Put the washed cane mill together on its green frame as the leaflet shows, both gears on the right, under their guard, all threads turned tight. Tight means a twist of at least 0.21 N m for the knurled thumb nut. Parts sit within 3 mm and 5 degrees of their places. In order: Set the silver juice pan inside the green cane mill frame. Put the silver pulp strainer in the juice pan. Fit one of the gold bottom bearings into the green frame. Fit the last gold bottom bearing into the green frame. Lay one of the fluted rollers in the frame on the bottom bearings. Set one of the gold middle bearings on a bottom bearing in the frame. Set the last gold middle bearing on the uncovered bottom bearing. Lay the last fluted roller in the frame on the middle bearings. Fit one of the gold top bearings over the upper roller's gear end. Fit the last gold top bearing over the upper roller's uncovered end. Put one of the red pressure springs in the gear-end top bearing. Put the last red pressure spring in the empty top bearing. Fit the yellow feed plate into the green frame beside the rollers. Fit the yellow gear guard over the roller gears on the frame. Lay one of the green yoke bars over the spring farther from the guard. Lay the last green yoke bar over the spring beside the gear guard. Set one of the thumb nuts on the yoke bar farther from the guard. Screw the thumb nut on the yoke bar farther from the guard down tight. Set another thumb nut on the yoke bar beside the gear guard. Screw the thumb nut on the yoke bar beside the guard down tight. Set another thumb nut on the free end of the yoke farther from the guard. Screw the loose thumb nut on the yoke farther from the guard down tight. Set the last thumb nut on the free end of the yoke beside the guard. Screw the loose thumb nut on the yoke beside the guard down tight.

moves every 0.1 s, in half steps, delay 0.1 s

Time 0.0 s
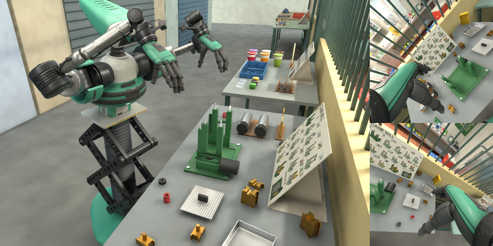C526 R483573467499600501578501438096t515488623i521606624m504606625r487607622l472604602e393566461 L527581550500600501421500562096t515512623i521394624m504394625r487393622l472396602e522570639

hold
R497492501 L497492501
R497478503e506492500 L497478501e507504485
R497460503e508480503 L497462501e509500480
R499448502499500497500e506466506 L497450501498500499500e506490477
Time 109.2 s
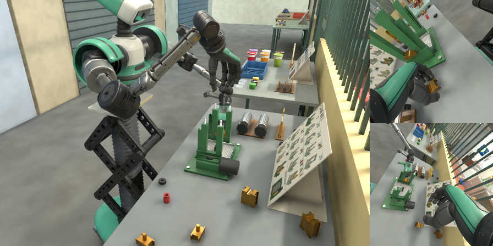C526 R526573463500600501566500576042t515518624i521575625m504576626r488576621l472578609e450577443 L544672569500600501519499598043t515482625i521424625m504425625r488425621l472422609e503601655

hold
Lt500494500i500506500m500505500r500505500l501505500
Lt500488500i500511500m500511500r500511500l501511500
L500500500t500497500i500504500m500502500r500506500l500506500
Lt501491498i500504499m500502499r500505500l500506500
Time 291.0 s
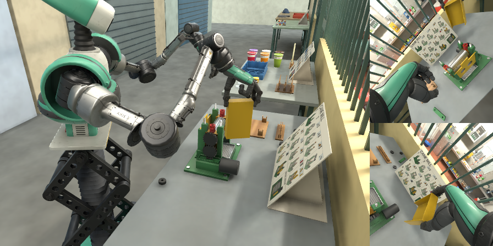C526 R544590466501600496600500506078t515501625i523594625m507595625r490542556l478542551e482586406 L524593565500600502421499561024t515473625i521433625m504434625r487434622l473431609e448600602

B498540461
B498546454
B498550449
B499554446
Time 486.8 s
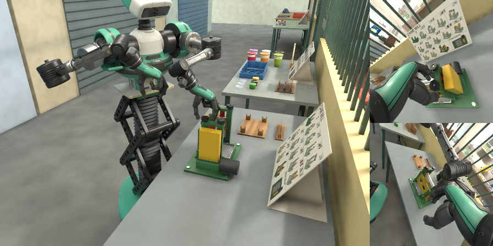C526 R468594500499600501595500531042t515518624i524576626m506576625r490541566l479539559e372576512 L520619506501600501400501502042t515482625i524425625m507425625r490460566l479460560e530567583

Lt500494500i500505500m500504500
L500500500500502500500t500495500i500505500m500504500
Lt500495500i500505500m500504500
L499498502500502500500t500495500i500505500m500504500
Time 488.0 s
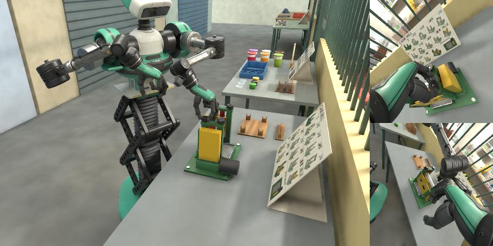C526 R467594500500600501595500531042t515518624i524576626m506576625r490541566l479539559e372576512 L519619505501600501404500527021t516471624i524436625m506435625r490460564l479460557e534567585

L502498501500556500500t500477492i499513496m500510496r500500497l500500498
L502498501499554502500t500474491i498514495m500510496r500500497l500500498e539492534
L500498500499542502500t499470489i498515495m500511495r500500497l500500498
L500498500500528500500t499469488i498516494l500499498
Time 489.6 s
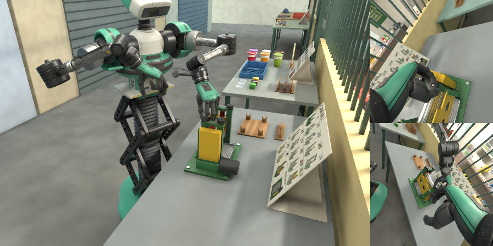C526 R467594500499600501595500531042t515518624i524576626m506576625r490541566l479539559e372576512 L519619505500600501455499589020t520471625i524436625m505437624r490457556l478458550e550566600

L501498498500522500500
L501498498500522500500e509496511
L500500500500500500500t491469487
hold
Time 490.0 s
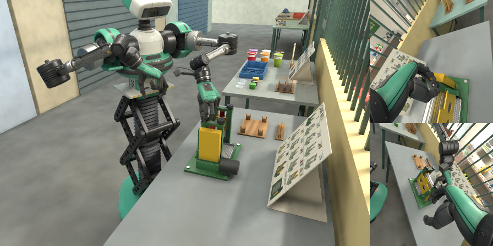C526 R468594501499600501595500531042t515518624i524576626m506576625r490541566l479539559e372576512 L520619505501600500466500594020t520472625i524436625m506437625r490457556l478458550e552567603

hold
Lt491469487
hold
Lt496472490i497515495m500509496
Lt496487496i499507498m500504498
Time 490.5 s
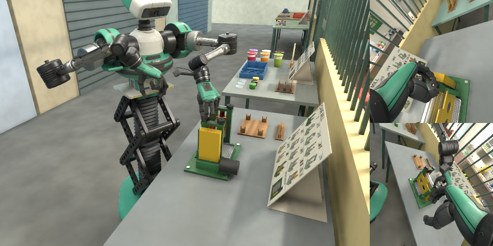C526 R468594500499600501595500531042t515518624i524576626m506576625r490541566l479539559e372577512 L520619505501600501462500592019t513471624i525436625m506437625r490457556l478458550e552566602

L498498499t506501500i500499500m500499500
Lt506502500m500498500
Lt505502500i500499500m500498500
L498498499500500500500t503502500i500498500m500497500
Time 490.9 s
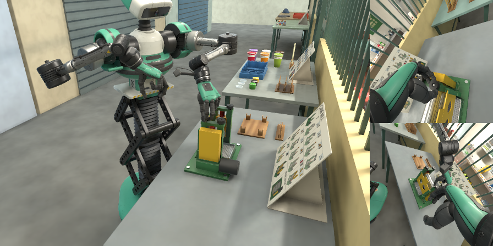C526 R468594500499600501595500531042t515518624i524576626m506576625r490541566l479539559e372577512 L520619505501600501462500593024t515474624i525434626m506436625r490457556l478458550e552566602

L498498499t502503500i500496500m500496500
Lt499509500i500491500m500491501r500502504l500502504
L500498500501500498500t498508500i499492500r500501503l500501503
Lt497505500r500502507l501502506
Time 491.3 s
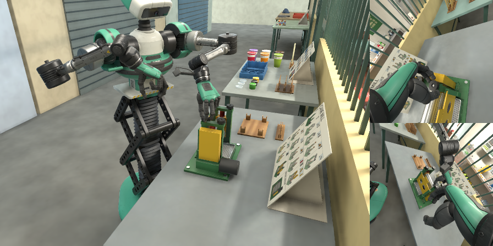C526 R467594500499600501595500531042t515518624i524576626m506576625r490541566l479539559e372577512 L519619505501600501462500593037t518480625i525428626m506429625r490458558l478459552e552566602

Lt498500500m500498500r500501504l501501502
Lm500499500r500500504l500500502
L499488502r500500502l500500502
L499470502m500499500r500500502
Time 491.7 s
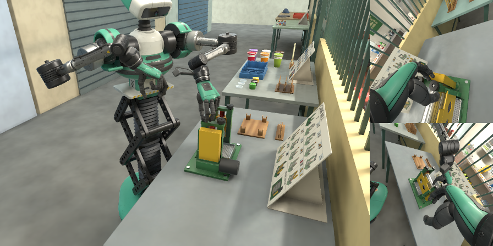C526 R468594500499600501595500531042t515518624i524576626m506576625r490541566l479539559e372577512 L519619505502600501462500593042t515482624i524424626m506425626r490459563l478460556e552566602

L505452504t500506500i500494500m500494500r500500502
L509440509t500512500i500489500m500488500r500500502l500500502
L528444528499502502500t500516500i500484500m500484500r500501501
L554458552t500518500i500483500m500483500r500501501
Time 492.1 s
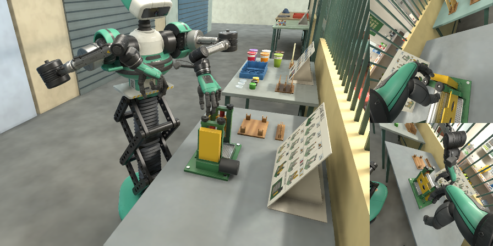C526 R467594500499600501595500531042t515518624i524576626m506576625r490541566l479539559e372577512 L521608507502600501463500593058t515489625i524416626m506417626r490459566l478461559e554562605

L571470566500502500500t500514500i500487500m500487500l501500501
L576478570502504501500
L575482572e534494587
L576484570
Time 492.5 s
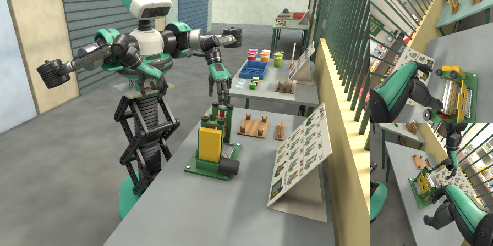C526 R468594500500600501595500531042t515518624i524576626m506576625r490541566l479539559e372577512 L533603519501600500464500593090t515506625i524401626m506402626r490460566l479461560e561562618

L574482569500502500500
L574486569
L576484570
L576482570501502503500
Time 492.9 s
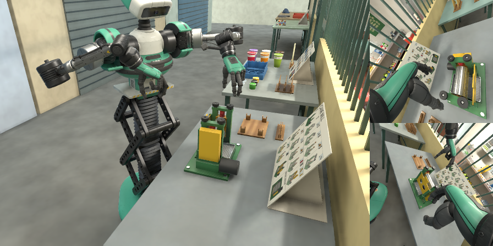C526 R467594500500600501595500531042t515518624i524576626m506576625r490541566l479539559e372576512 L551599536501600500466500594091t515506625i524401626m506401626r490460566l479461560e566562642

L572480568
L566480562502502501500e496494568
L551482549e495494553
L535484533500502500500
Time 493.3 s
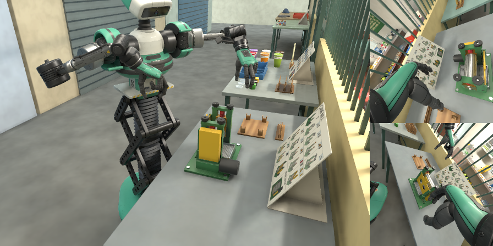C526 R468594500500600501595500531042t515518624i524576626m506576625r490541566l479539559e372576512 L564595548500600500467500594091t515506625i524401626m506401626r490460566l479461560e566563654

L519492519
L508496507
L504500501
hold
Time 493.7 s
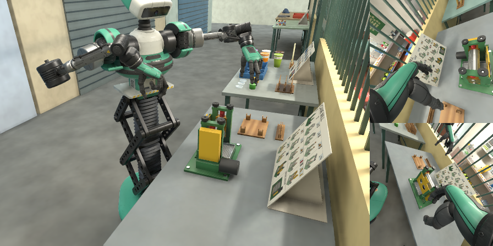C526 R468594500499600501595500531042t515518624i524576626m506576625r490541566l479539559e372576512 L569593553500600500468500595091t515506625i524401626m506401626r490460566l479461560e565563659

hold
L499498502
hold
hold
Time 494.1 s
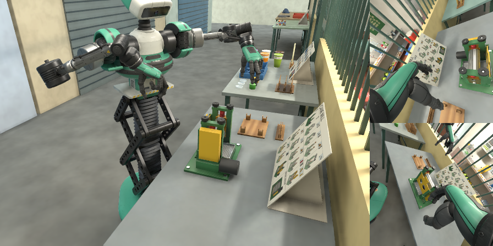C526 R468594500499600501595500531042t515518624i524576626m506576625r490541566l479539559e372576512 L569593553500600500468500595091t515506625i524401626m506401626r490460566l479461560e565563659

hold
hold
hold
hold
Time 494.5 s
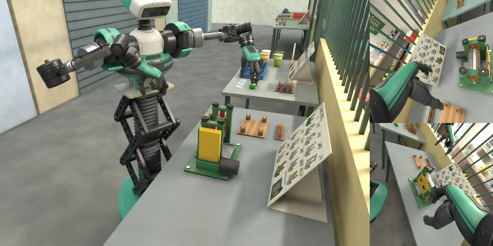C526 R468594500499600501595500531042t515518624i524576626m506576625r490541566l479539559e372576512 L569593553500600500468500595091t515506625i524401626m506401626r490460566l479461560e565562659

done
